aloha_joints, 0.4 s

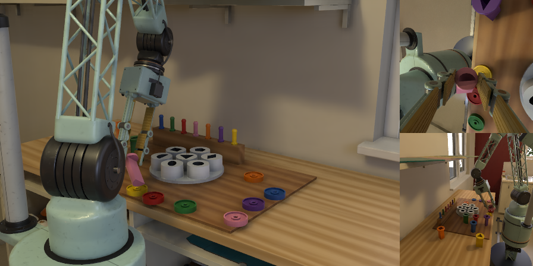R joints -24 13 138 6 55 -68, 301 149 999, -44 -10 -89, 90 -8 -43, 49. Torso joints 43. Base. Camera -583 -811 1423, 75 60 -27, 63 -78 0
[-0.412, 0.232, 2.413, 0.101, 0.957, -1.183, 0.28, 0.043, 0.000, 0.000, 0.000]

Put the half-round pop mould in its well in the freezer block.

[-0.186, 0.178, 2.466, 0.301, 0.920, -1.543, 0.23, 0.043, 0.000, 0.000, 0.000]
